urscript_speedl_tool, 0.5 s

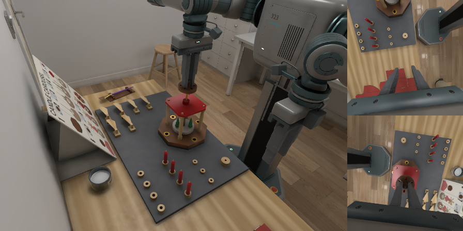R 72 373 661, 0 100 0, -85 0 -53, 17. L 282 398 364, -1 100 -1, 85 1 53, 45. Base. Camera 622, 4 62 78, 100 -6 0

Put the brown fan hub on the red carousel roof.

speedl(in_tool([-0.002, -0.003, 0.022, 0.00, 0.00, 0.00]), a=5) # right
rq_move(255) # right
speedl(in_tool([0.000, 0.000, 0.000, 0.00, 0.00, 0.00]), a=5) # left
rq_move(166) # left
set_base([0.000, 0.000, 0.000])
